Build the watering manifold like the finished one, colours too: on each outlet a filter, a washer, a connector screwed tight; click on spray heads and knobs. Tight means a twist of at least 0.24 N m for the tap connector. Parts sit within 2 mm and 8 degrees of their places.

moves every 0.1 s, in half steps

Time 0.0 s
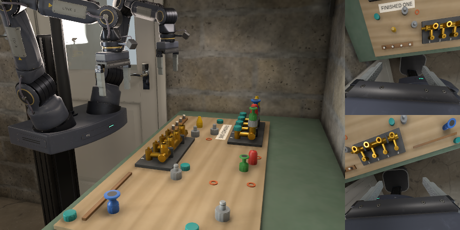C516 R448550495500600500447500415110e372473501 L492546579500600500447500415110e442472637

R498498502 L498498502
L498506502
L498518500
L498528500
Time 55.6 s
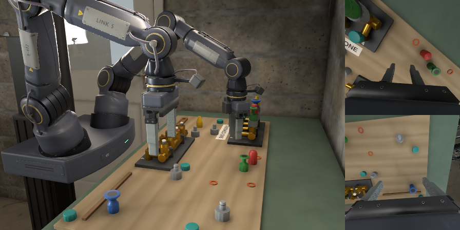C516 R488566416500600500466500406110e417478434 L551592494500600500523500403041e495498540

L578518475500476498500
L565518479500480498500
L554518483498482500500
L539516489498488500500
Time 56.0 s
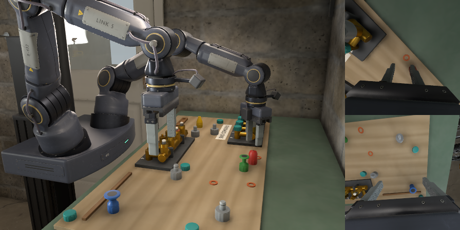C516 R488566416500600500466500406110e417478434 L564596489499600500537500407041e502513533

L524516492500492498500
L511514496
L502512500
L500506502
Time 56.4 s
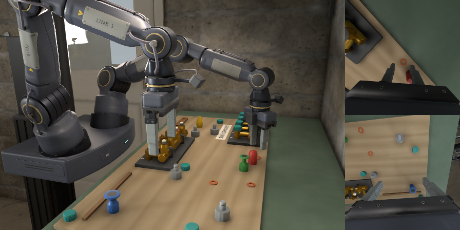C516 R488566416500600500466500406110e417478434 L567599488500600500540500408041e504519531

L498504502
hold
hold
hold
L498510500
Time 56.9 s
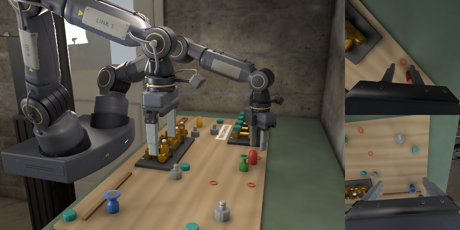C516 R488566416500600500466500406110e417478434 L567600488500600500539500408041e504519531

L498522498498500500500
L498536498
L500538500
L498528500
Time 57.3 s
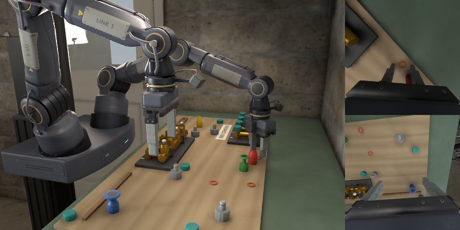C516 R488566416500600500466500406110e417478434 L567607488500600500539500408041e505522530

L500512502
L498504502
hold
hold
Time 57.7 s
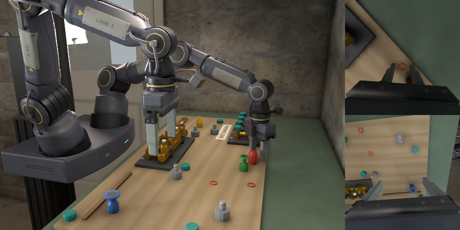C516 R488566416500600500466500406110e417478434 L567609487500600500539500408041e506523530

hold
L500498502500500500479
hold
hold
hold
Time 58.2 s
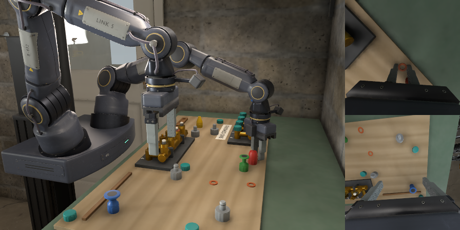C516 R488566416500600500466500406110e417478434 L567609487500600500539500408024e506524530

hold
hold
L495492505
L488480508500502500500
L473466517500510500500
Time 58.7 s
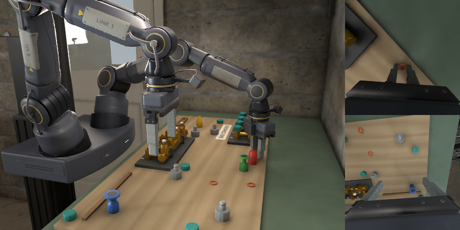C516 R488566416500600500466500406110e417478434 L566607488500600500539500408024e505521530

L447458533500518500500
L427454546500524500500
L418454552500528500500
L413456554500528502500
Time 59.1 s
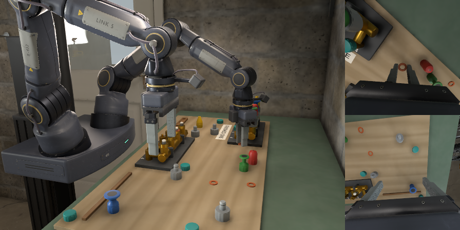C516 R488566416500600500466500406110e417478434 L552598497501600499523499403024e497501540

L411460557502530502500
L413464557502530500500
L410464559502530500500
L411464557500530502500
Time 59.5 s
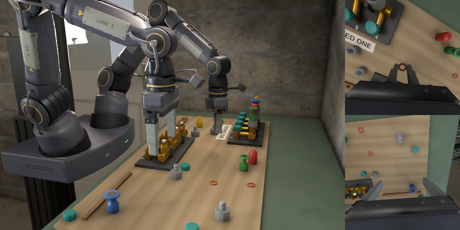C516 R488566416500600500466500406110e417478434 L533590509501600500500500400024e486485553

L411466555500530502500
L415470554502528500500
L419476553502526500500
L429480546502524502500
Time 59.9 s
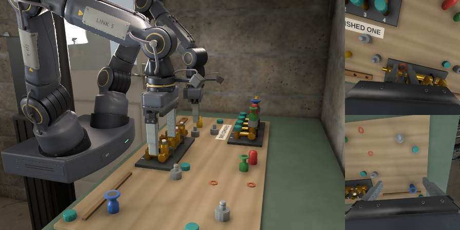C516 R488566416500600500466500406110e417478434 L515583520501600500479500402024e473476567

L440486538500520502500
L454494528500516500500
L468504521502510500500
L479510513502506502500
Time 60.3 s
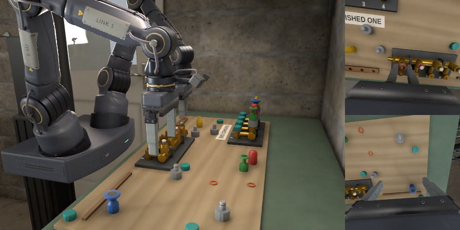C516 R488566416500600500466500406110e417478434 L505582527501600500467500406024e466473574

L491512506
L498510502
L500506502
hold
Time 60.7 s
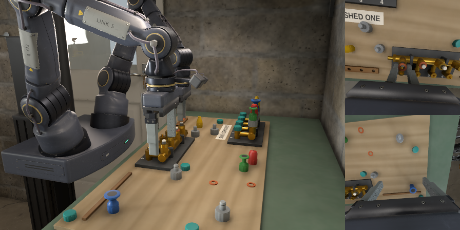C516 R488566416500600500466500406110e417478434 L504585528500600500466500406024e467474573

hold
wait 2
L498506500
L496516499
L496522501
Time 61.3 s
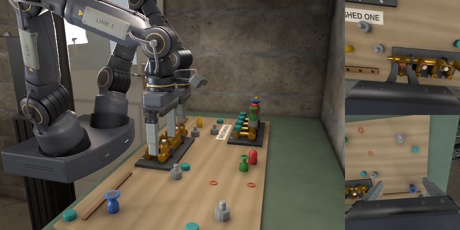C516 R488566416500600500466500406110e417478434 L504586527500600500466500406024e468474572

L498520502
L500516502
L500510502
hold
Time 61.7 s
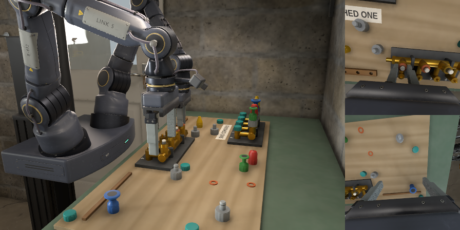C516 R488566416500600500466500406110e417478434 L504590528500600500466500406024e470475570

hold
hold
L498498500500500498513
hold
hold
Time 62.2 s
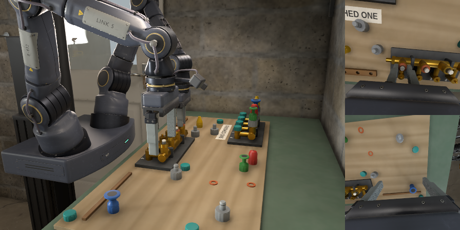C516 R488566416500600500466500406110e417478434 L504590527500600500466500406024e470475570

hold
hold
hold
R503502507 L500494502
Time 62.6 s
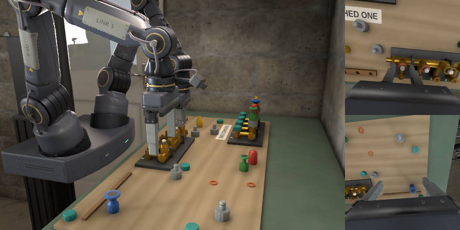C516 R488566416500600500466500406110e417478434 L504590527500600500466500406037e470475570

R512510512 L500482502
R528522525500500500460 L512470514
R545534543500500500460 L532462534
R559546555500500500460 L551462554
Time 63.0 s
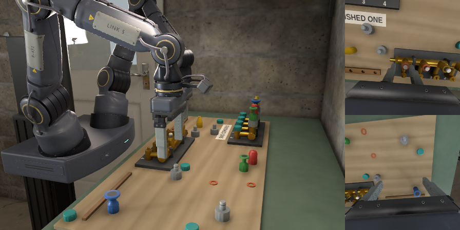C516 R494571422500600500466500406110e423480433 L507584531501600500466500406037e467474574

R564550560 L563468566
R564552560500500500460 L567476571
R564554560500500498460 L569480571500500500500
R560556560500500498462 L569482571
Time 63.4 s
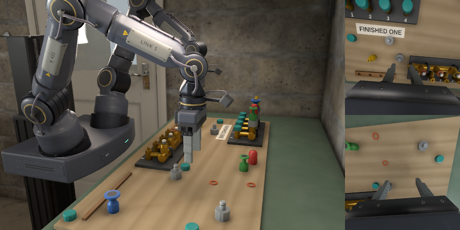C516 R508583434499600500466500406070e440486435 L522579545500600500466500406037e467475580

R557554555 L568486573
R547546545 L567492569
R538540535 L564498564
R526534525 L548504551
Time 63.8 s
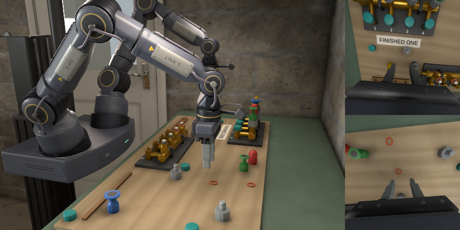C516 R519594445500600500466500406041e453494439 L537577560500600500466500406037e473477582

R517528517 L529510534
R508522510 L513508517
R502516502 L505504505
R498510500
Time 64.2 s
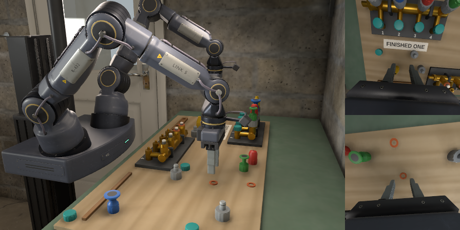C516 R522599447500600500466500406041e457497440 L541579565500600500466500406037e476479582

R498506500
hold
hold
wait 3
L496498497
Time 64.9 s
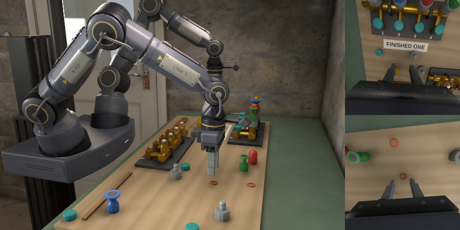C516 R522600447500600500466500406041e457498440 L541579565500600500466500406037e476479582

hold
hold
hold
R498510498
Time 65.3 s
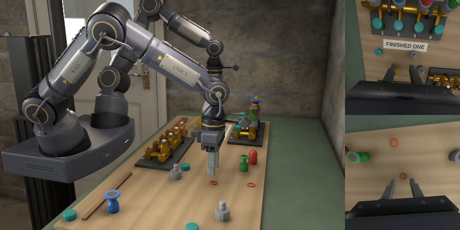C516 R522600447500600500466500406041e457498440 L541579565500600500466500406037e476479582

R499524496
R499536496
R498538498
R498528500 L498498500
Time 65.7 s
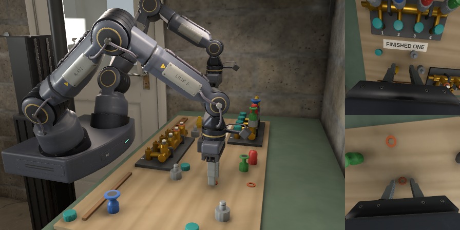C516 R522608446500600500466500406041e460501440 L541579565500600500466500406037e476479582

R498514500
R498504500
hold
hold
R498498500498500500479
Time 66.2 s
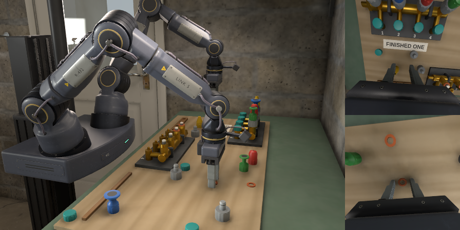C516 R522609446500600500466500406041e460502440 L541579565500600500466500406037e476479582

hold
R498498502500500500500
hold
hold
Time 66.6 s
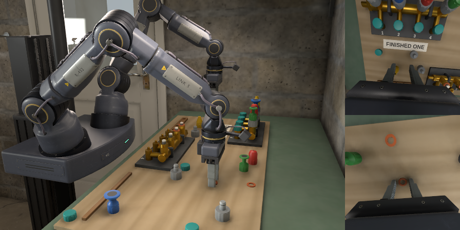C516 R522609447500600500466500406028e461502440 L541579565500600500466500406037e476479582

hold
hold
hold
R496492501
R493480505
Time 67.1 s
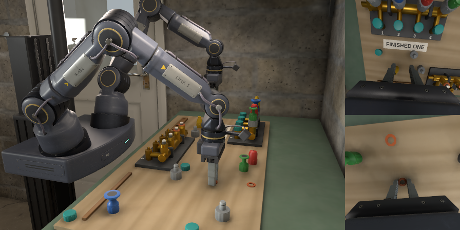C516 R522608447500600500466500406024e460502440 L541579565500600500466500406037e476479582

R486466522
R471454548e476466512
R458448566
R452446577
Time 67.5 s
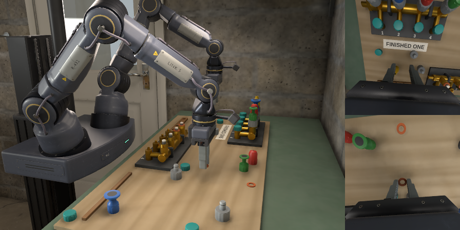C516 R516598458500600500466500406024e455494443 L541579565500600500466500406037e476479582

R451450581
R449452582
R448454584
R448456584
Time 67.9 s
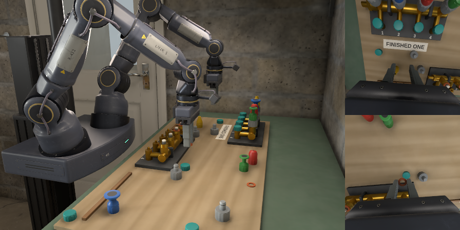C516 R505588476500600499466500406024e447485450 L541579565500600500466500406037e476479582

R449462580
R452468575
R458474564
R466482553
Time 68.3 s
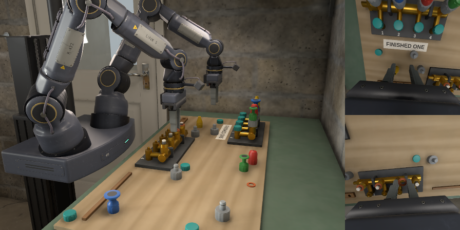C516 R496582491500600499466500406024e441479457 L541579565500600500466500406037e476479582

R475492540
R481502527
R487508516
R495512507
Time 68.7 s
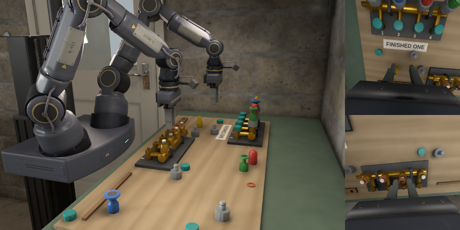C516 R493582497500600500466500406024e440478460 L541579565500600500466500406037e476479582

R498510500
R498506498
hold
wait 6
R496500497
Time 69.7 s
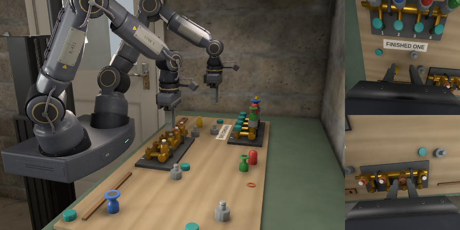C516 R493584497500600500466500406024e441479460 L541579565500600500466500406037e476479582

hold
hold
R498498500
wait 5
R496508499
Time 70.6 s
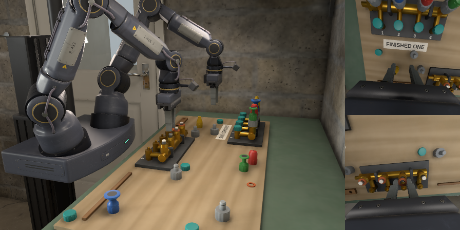C516 R493584496500600500466500406024e441479460 L541579565500600500466500406037e476479582

R496518499
R496524499
R498524500
R498518500
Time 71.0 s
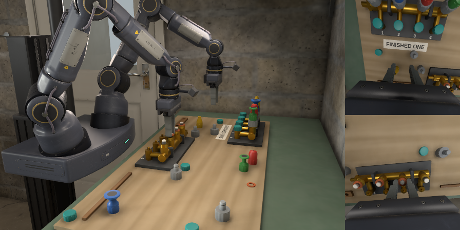C516 R492589496500600500466500406024e444480461 L541579565500600500466500406037e476479582

R498510500
hold
hold
R498500498
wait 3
R498500500500500500513
hold
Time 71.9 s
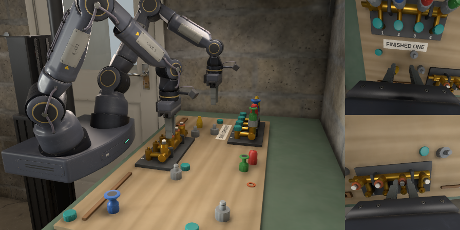C516 R492590496500600500466500406024e444481461 L541579565500600500466500406037e476479582

hold
hold
hold
R496498499
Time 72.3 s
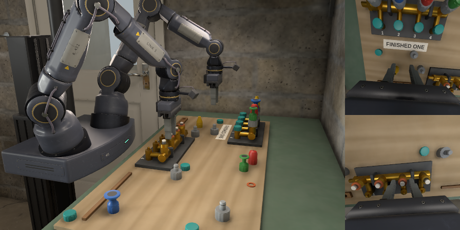C516 R492590496500600500466500406037e445481461 L541579565500600500466500406037e476479582

R498490498
R501480496
R518476481500500500504
R545482455
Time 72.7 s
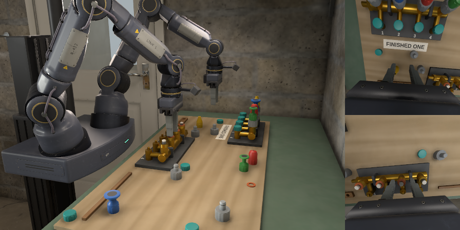C516 R495587493500600500466500406041e443480460 L541579565500600500466500406037e476479582

R565492434
R572500426
R574506426
R574508426
